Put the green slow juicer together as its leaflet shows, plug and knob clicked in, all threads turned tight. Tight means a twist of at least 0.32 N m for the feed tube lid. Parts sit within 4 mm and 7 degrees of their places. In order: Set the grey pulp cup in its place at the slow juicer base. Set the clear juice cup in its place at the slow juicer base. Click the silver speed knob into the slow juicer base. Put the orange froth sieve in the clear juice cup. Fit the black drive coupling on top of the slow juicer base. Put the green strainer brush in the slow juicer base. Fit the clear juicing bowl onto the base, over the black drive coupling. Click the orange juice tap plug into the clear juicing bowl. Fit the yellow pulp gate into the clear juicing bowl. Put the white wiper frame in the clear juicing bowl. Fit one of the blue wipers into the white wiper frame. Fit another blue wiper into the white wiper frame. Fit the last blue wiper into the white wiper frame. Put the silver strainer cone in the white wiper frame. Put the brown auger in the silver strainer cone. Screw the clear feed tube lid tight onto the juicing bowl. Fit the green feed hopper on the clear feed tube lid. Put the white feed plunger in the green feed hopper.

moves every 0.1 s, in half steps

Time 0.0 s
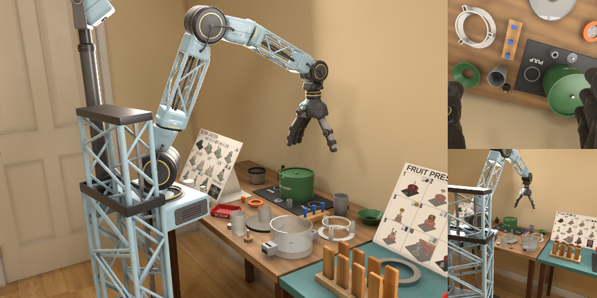C515 R584600640500600500433500575152t500408676i530590678m500590678r470590678e487486595

hold
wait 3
Re504492501
hold
R500502500e508486499
Re508486499
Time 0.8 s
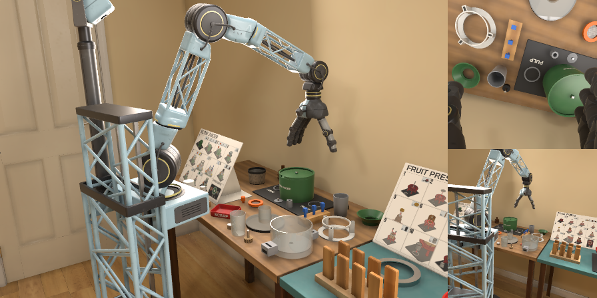C515 R584600640500600500433500575152t500408676i530590678m500590678r470590678e488485595

Re508482499
Re508482501
Re510480502
Re510478500
Re512476500
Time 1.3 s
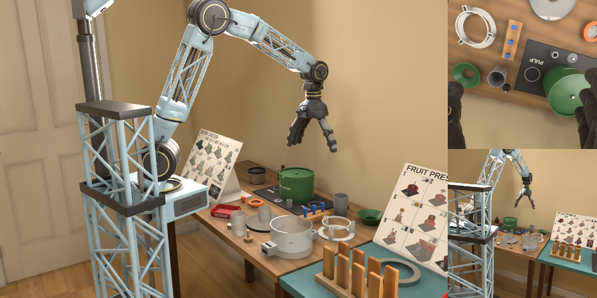C515 R584600640500600500433500575152t500408676i530590678m500590678r470590678e490480595

Re514474501
Re516472501
Re516472501
Re516472501
Re518470501
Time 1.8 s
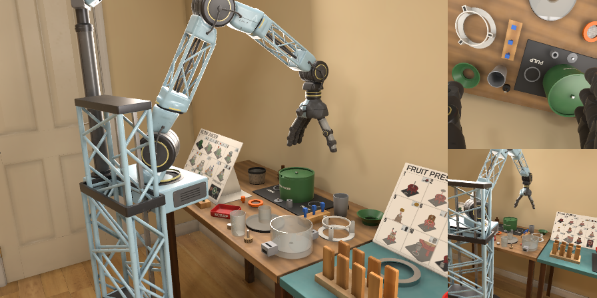C515 R584600640500600500434500575152t500408676i530590678m500590678r470590678e494473596

Re520468502
Re522468502
Re522468502
Re522468502
Re522468502
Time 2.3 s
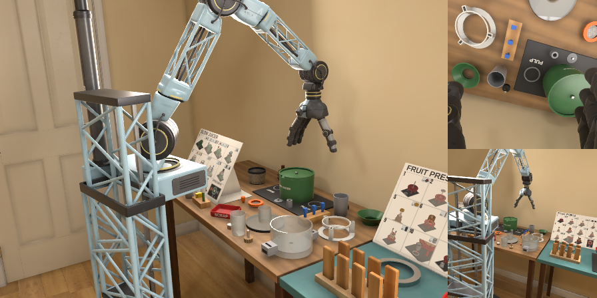C515 R584600640500600500433500575152t500408676i530590678m500590678r470590678e499465596

Re522468504
Re524468504
Re526468505
Re526468505
R498500500e526470505
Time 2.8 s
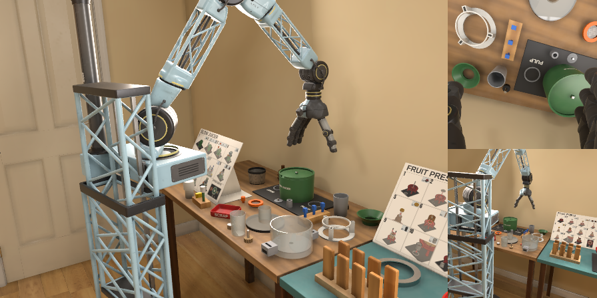C515 R584600640500600500433500575152t500408676i530590678m500590678r470590678e505457597

Re526470505
Re526470505
Re528472505
Re526472505
Re525474507
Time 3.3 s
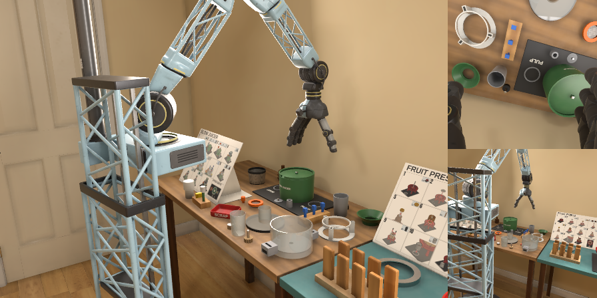C515 R584600640500600500433500575152t500408676i530590678m500590678r470590678e512450598

Re525474507
Re525474509
Re525474509
Re525476509
Re525476507
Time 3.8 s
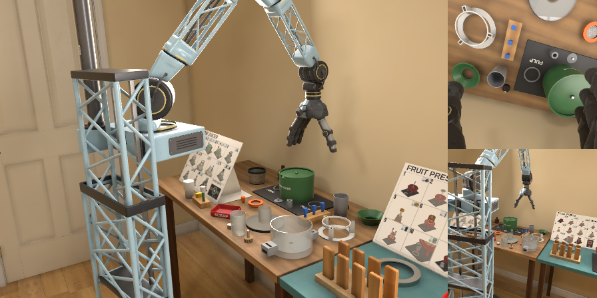C515 R584600640500600500433500575152t500408676i530590678m500590678r470590678e519444600

Re525476509
Re524476511
Re524478511
Re524478511
Re524478511
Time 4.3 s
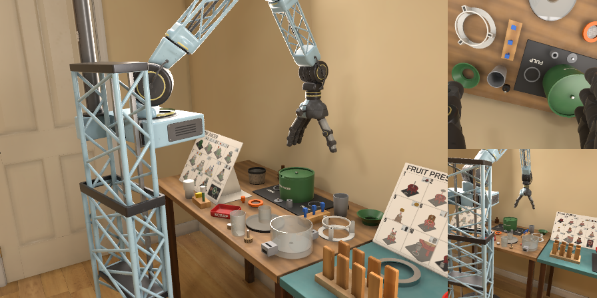C515 R584600640500600500433500575152t500408676i530590678m500590678r470590678e525439603

Re524478511
Re524480511
Re524480511
Re524480513
Re522482512
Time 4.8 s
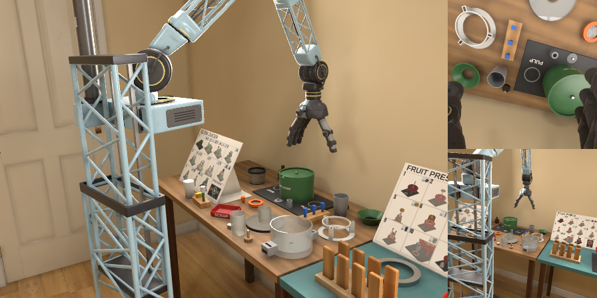C515 R584600640500600500433500575152t500408676i530590678m500590678r470590678e531434605

Re518484511
R498498500e515486509
Re513488508
Re513490508
Re513492508
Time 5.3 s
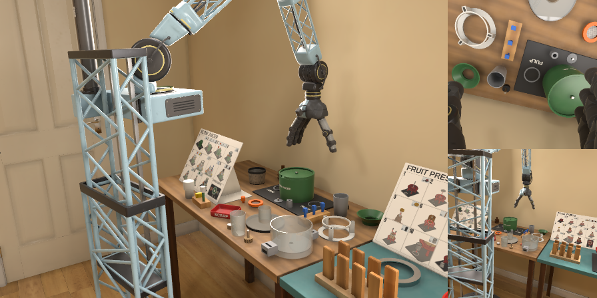C515 R584600640500600500433500575152t500408676i530590678m500590678r470590678e536431608

Re511492506
Re509492506
Re507494505
Re508494503
hold
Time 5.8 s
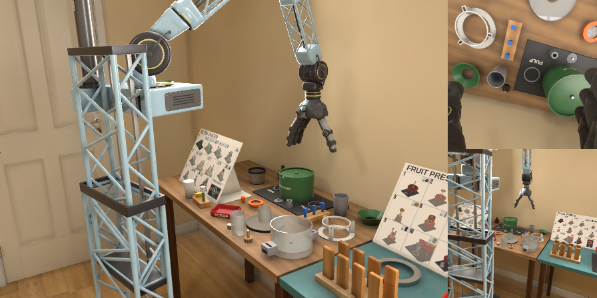C515 R584600640500600500433500575152t500408676i530590678m500590678r470590678e538429609

hold
Re502496502
hold
R500498500
hold
hold
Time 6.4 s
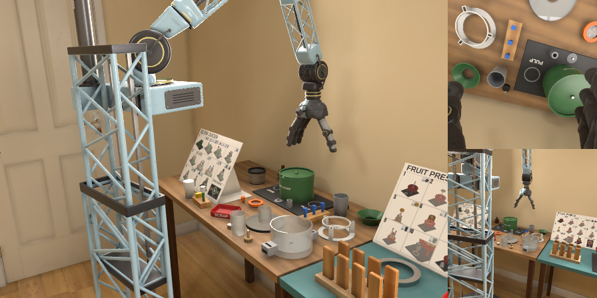C515 R584600640500600500433500575152t500408676i530590678m500590678r470590678e539429609

hold
Ri500506497r500506497
Ri500517492r500517492
Ri500522488r500522488
Ri500523487r500523487
Ri500518488r500518488
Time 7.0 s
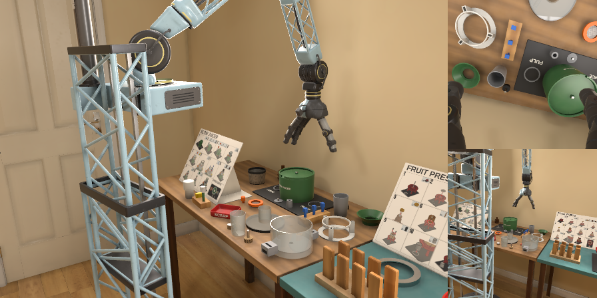C515 R584600640500600500433500575152t500407676i530611668m500590678r470611668e539429609

Ri500514489r500514489
hold
hold
R513512498500510500500t500502500m500499500
R527528497500522500500t500505500m500495500
R541552497500540500500t500508500m500492500
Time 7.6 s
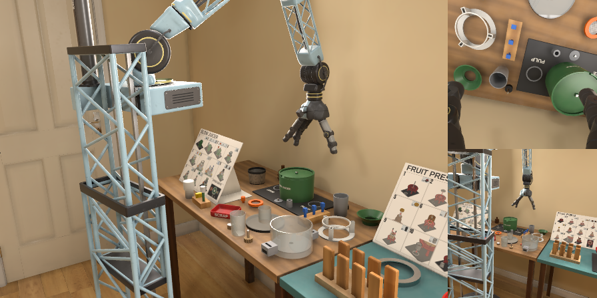C515 R586602639500600500439500579152t500409676i530621661m500588678r470621661e540431610

R551566497500556500500t500510500m500490500
R554576496502568500500t500511500m500490500
R554576496502572500500t500509500m500489500
R552576495502574498500t500507499m500489499
R552576495502572498500t500506499m500490499
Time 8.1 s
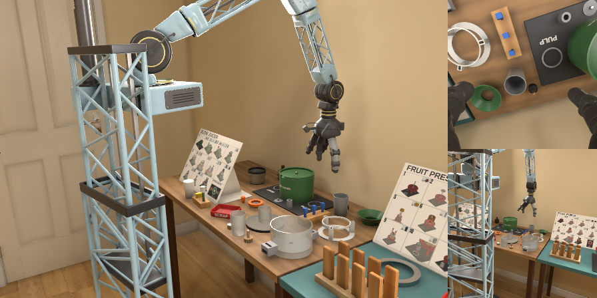C515 R599620638499600501490499600125t500423676i530621661m500572678r470621661e550449616

R554582496502570498500t500506499m500490499
R556584494500566498500t500507500m500490500
R547578496500552498500t500508500m500489500
R537566499501534496500t500509500m500488500
R521550498501518496500t500509500m500494500
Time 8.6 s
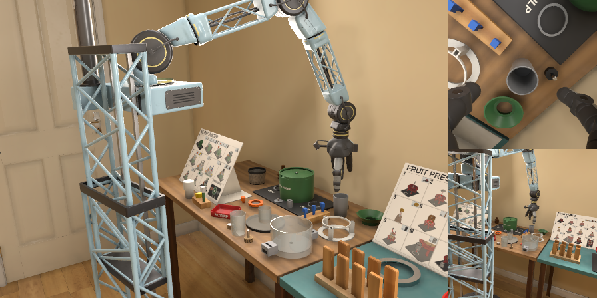C515 R611639638500600502539498592100t500433676i530621661m500556678r470621661e557469621

R509536498t500509500m500494500
R502518500t500509500
Rt500509500
Rt500501500m500494500
R498500500t500511500i500501499m500478498r500501499
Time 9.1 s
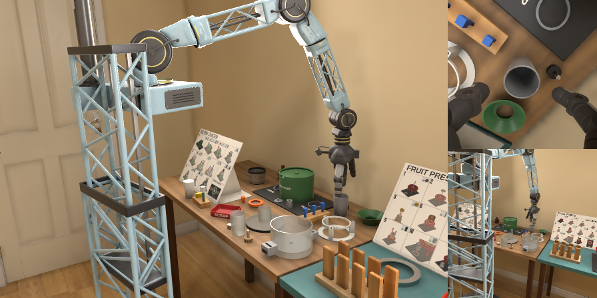C515 R612644637502600502542497591083t500443676i530621661m500550678r470621661e559473622

Rt500499500i500504496m500501500r500504496
R500508500t500502500
R500522502t500503500m500509501
R500540502502498502500t500502500m500505501
R500550502m500502500
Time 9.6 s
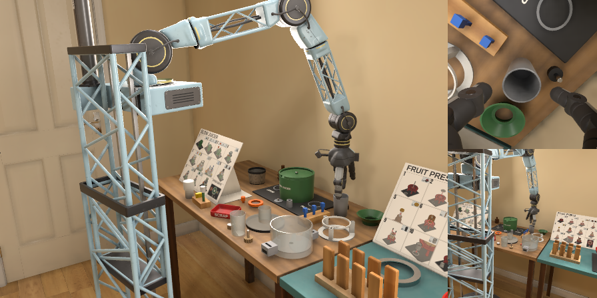C515 R612648638501600502542497591078t500447676i530620661m500549678r470620661e560477622

R502546498
R498538498
R500522500
R498512500
hold
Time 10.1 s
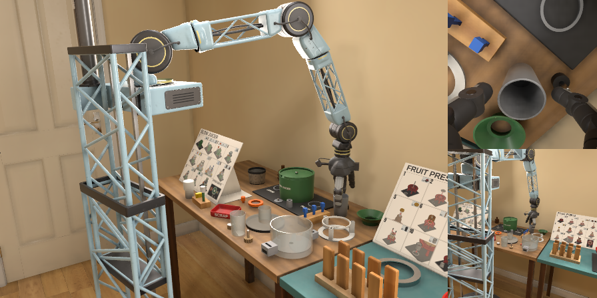C515 R612656638501600503541497591080t500447676i530620661m500550678r470620661e561485621

hold
R500498500
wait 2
R502500500t500503500m500496500
Rt500505500m500495500
R502500500m500495500
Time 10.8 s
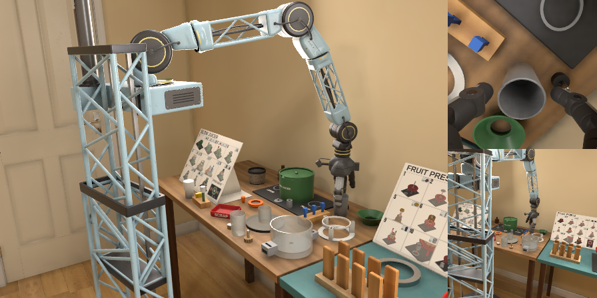C515 R613657638501600503541497591076t500449676i530620661m500548678r470620661e561485621

Rt500505500m500495500
Rt500505500m500495500
Rt500505500m500495500
Rt500505500m500495500
Rt500505500m500495500
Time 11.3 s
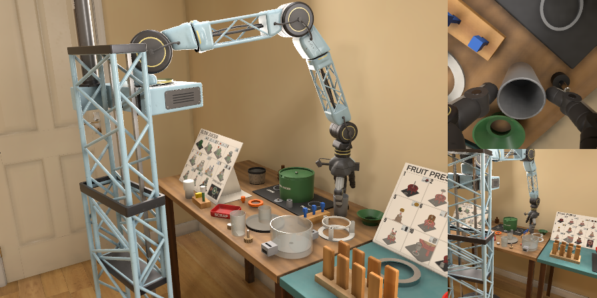C515 R613657638501600503541497591062t500456676i530620661m500541678r470620661e561485621

Rt500505500m500495500
Rt500505500m500495500
Rt500506500m500495500
Rt500503499m500497499
Rt500508498i500502498m500488497r500502498
R500496500t500513497i500498502m500479495r500498502
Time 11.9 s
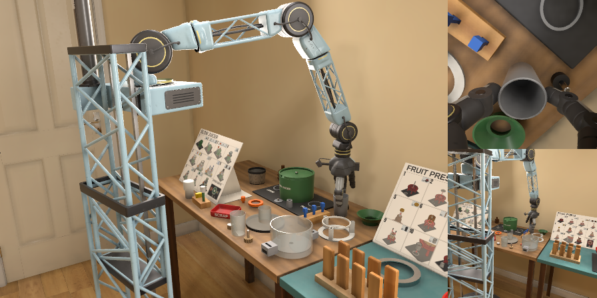C515 R613657638501600503541497591053t500461676i530619662m500537678r470619662e561485621

R498478502500502500500t500515496i500494504m500477494r500494504
R492460509500506500500t500515496i500493505m500477494r500493505
R471450537500520500500t500516496i500493505m500477494r500493505
R445454565500538500500i500492505r500492505
R429468587500554500500i500492505r500492505
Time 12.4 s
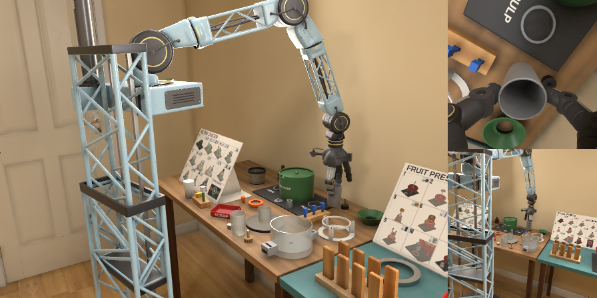C515 R606647646502600503557496582051t500461676i530609669m500536678r470609669e558475627

R427482588498562500500i500492505r500492505
R435502580498556500500i500492504r500492504
R447514568500542500500
R466528541500522502500
R487530516i500495502r500495502
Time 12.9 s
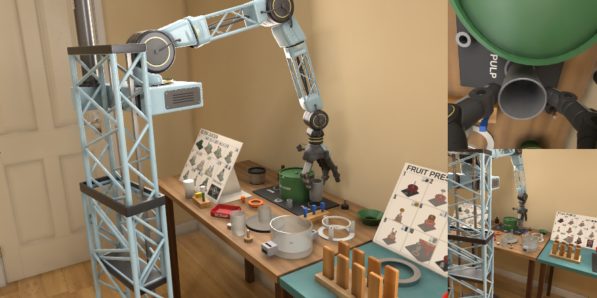C515 R593650662502600502583497556051t500461676i530599674m500536678r470599674e549473648

R498522502
R500510500
hold
hold
hold
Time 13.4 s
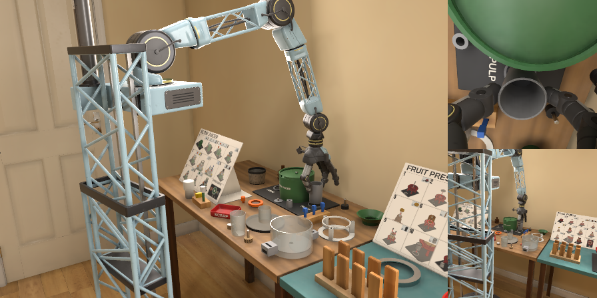C515 R593652662502600502582497557051t500461676i530596676m500536678r470596676e549476649

R498502498502500500500
R496504497504500499500
R496508497
R498510500
R500512502
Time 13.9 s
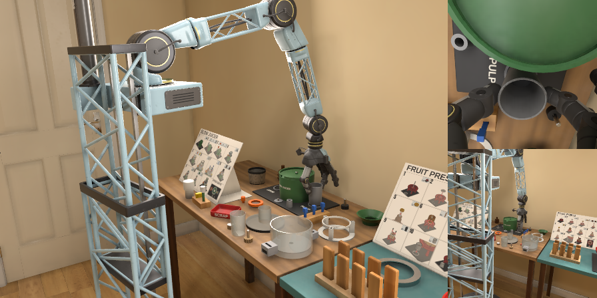C515 R592653662503600504582496557051t500461676i530596676m500536678r470596676e550477646

R500510500
R500508498
hold
hold
hold
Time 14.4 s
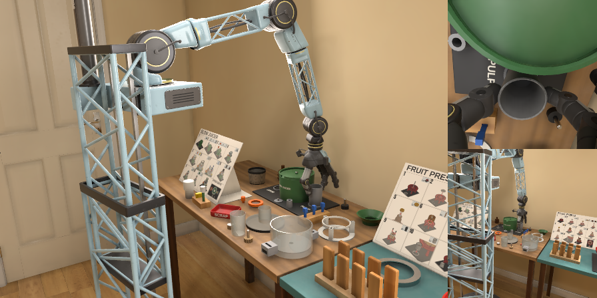C515 R592655662503600504582496557051t500462676i530596676m500536678r470596676e551478646

Rt500511498m500482496
Rt500504499m500494499
Rt500499500m500501500
hold
Rt500499500
Rt500499500m500500499
Rt500497500m500502500
Rt500492500i500510495m500507500r500510495
Rt500491500i500519489m500508500r500519489
Rt500494500i500520488m500506500r500520488
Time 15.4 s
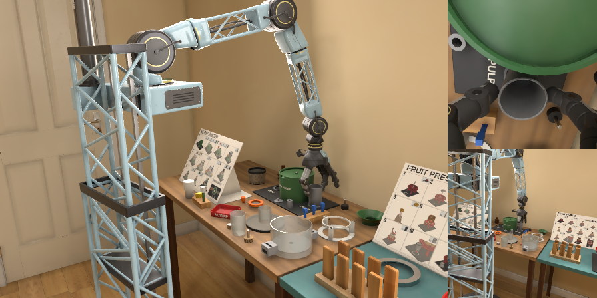C515 R592655662503600504582496557065t500455676i530604672m500543678r470604672e551478646

Ri500518488r500518488
Ri500512491r500512491
Ri500508493r500508493
hold
Ri500503498r500503498
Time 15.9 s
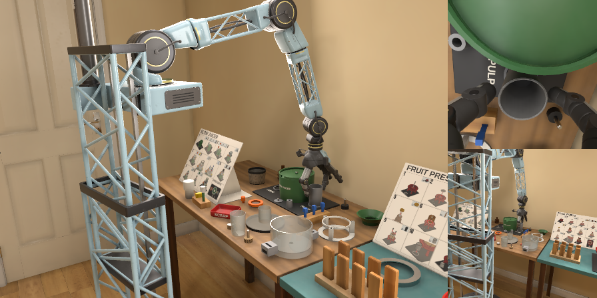C515 R592655662503600504582496557070t500452676i530623658m500546678r470623658e551478646

hold
hold
R500482500t500496500m500504500
R498464500t500495500m500505500
R496450499
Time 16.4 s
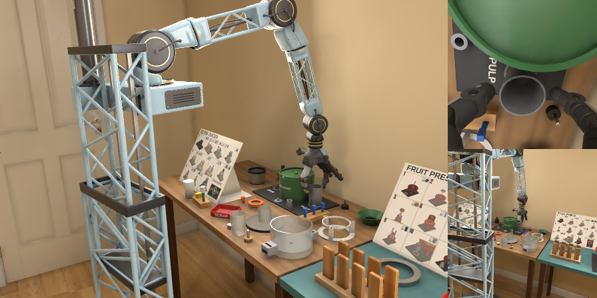C515 R592652662503600504582496557075t500450676i530625657m500548678r470625657e550475646

R491452494
R480462486500498502500
R467474478500496502500
R458480472500494500500
R451480469500492500500
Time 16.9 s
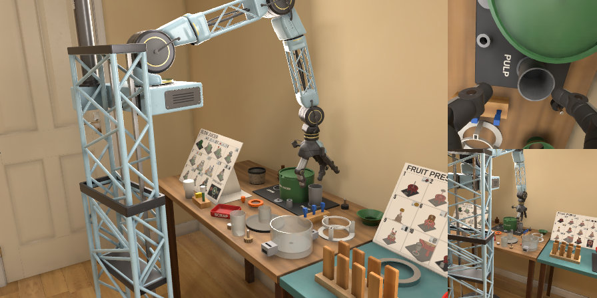C515 R586643658503600504581496558079t500448676i530624657m500550678r470624657e548465643

R437476458500488500500
R416474446500484502500
R398472433498480502500
R387474427498476502500
R382480423498472502500
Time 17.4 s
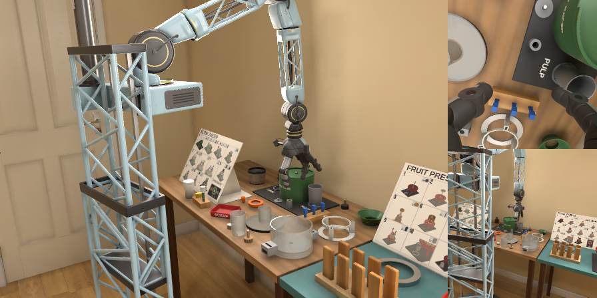C515 R565637644502600503571496570080t500448676i530624657m500550678r470624657e548454633

R382484422500470502500
R382492421500468502500e511488453
R382496422498470502500e511500463
R382504423498470502500
R382508423498472500500
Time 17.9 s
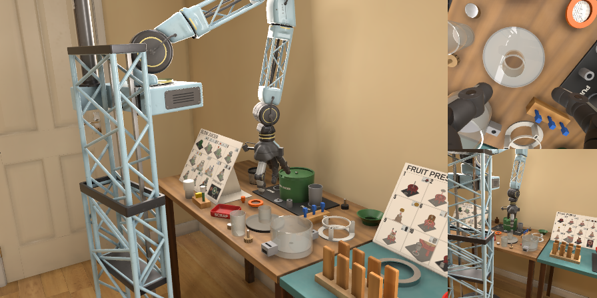C515 R535635625501600503550497586080t500448676i530624657m500550678r470624657e550451623

R384514424500476500500
R385520426500478502500
R402524435498484502500
R420526447498488500500
R451530469498494500500
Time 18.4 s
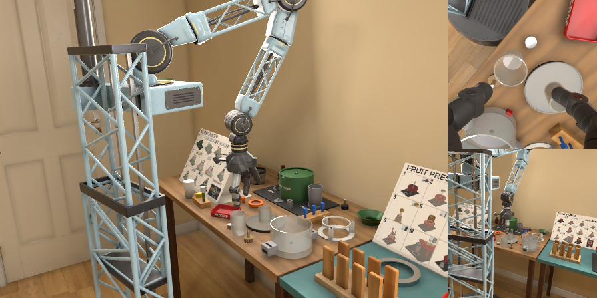C515 R510640608501600503535497594080t500448676i530624657m500550678r470624657e557466619

R478532486
R496522497
hold
hold
hold
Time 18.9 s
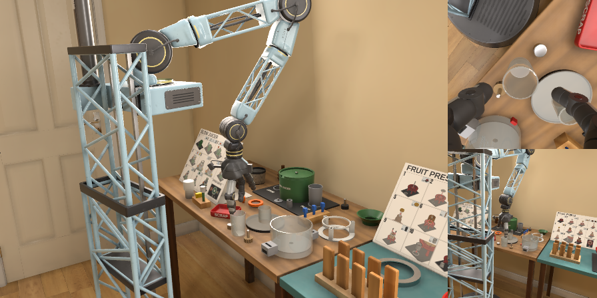C515 R507644606501600503534497594080t500448676i530624657m500550678r470624657e559474620

R504516499t500503500m500497500e506518491
R504534499t500504500i500499501m500494500r500499501
R504548499t500502500i500500499m500499500r500500499
R500550498t500503500i500500499m500497500r500500499
R500544500t500501500i500501499m500500501r500501499
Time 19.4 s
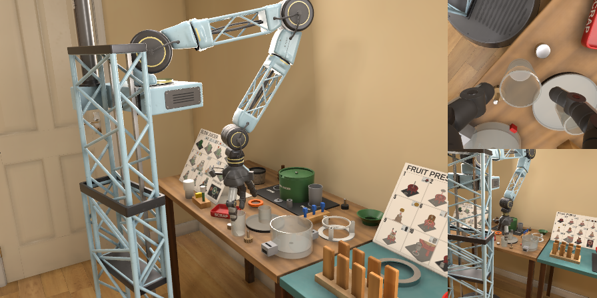C515 R508652606501600503534497594074t500450676i530623658m500547678r470623658e561482619

R500532500
R500518500
hold
R500500500
Rm500500499
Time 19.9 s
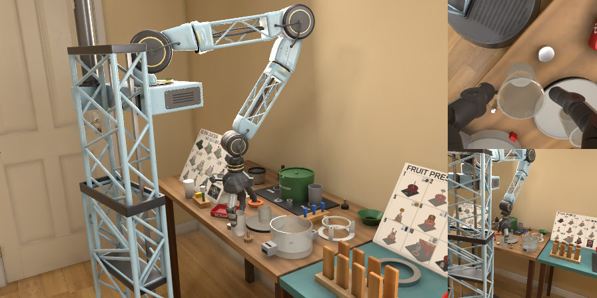C515 R507657606501600503534497594073t500451676i530625657m500547679r470625657e562487620

hold
Rt500503500m500497499
Rt500505500m500495500
R500498500
Rt500505500m500495500
Rt500505500m500495500
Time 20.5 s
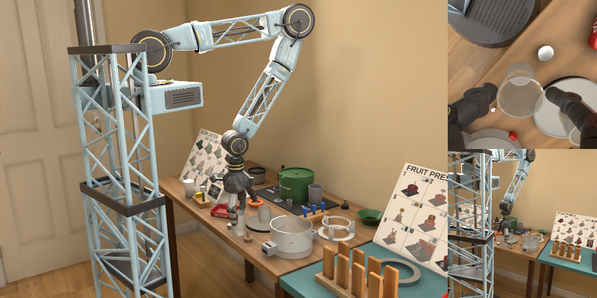C515 R508656606501600503534497594063t500455676i530625657m500541678r470625657e562487620

Rt500505500m500495500
Rt500505500m500495500
Rt500505500m500495500
Rt500501500m500499500
Rt500505499i500497503m500491498r500497503
Rt500511498i500493506m500482496r500493506
Rt500515497i500493506m500477494r500493506
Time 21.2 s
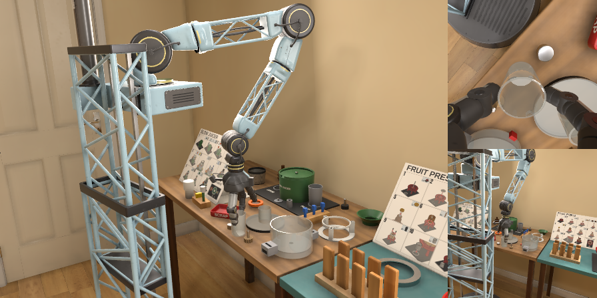C515 R508656606501600503534497594053t500460676i530623659m500536678r470623659e562487620

Ri500492506r500492506
Rt500516496i500492506m500478494r500492506
Ri500492506r500492506
Ri500492505r500492505
Ri500492505m500477494r500492505
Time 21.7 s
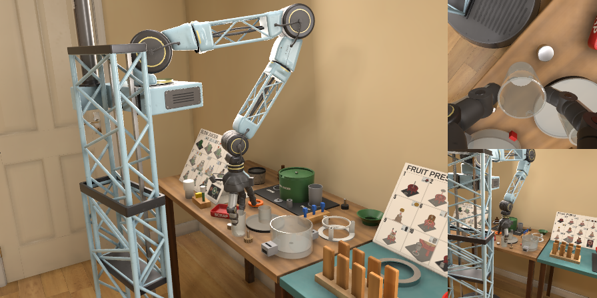C515 R508656606501600503534497594052t500461676i530611668m500536678r470611668e562487620

Rt500515497i500492505r500492505
Ri500492505r500492505
Ri500492504r500492504
R500488500
R502468502
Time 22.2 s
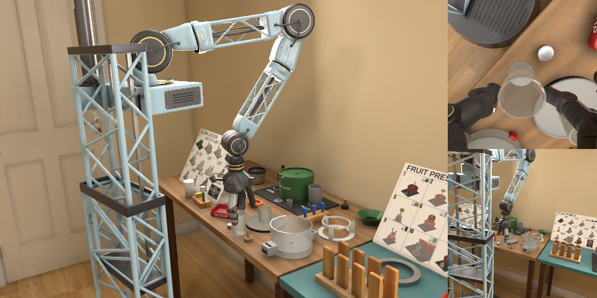C515 R508656606501600503534497594052t500461676i530599675m500536678r470599675e562486620

R509444520i500496502r500496502
R524426549
R539420578500502500500
R547422598500504500500e441374556
R552430607
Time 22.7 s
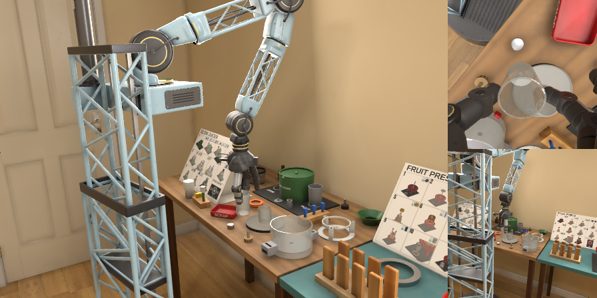C515 R514639619501600503535497594052t500461676i530595676m500536678r470595676e553462629

R556442614500504500500
R558452618500506500500
R559462625500508500500
R559466623502508500500
R559468623502506500500
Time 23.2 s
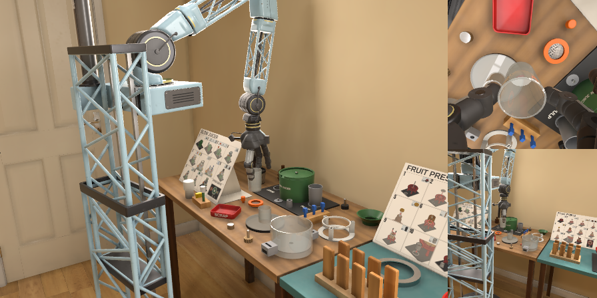C515 R528627649501600502540497592052t500461676i530595677m500536678r470595677e536443646

R561466621502506500500
R559466623500508500500
R559466625500508498500
R559468623500506498500
R561468623500506498500
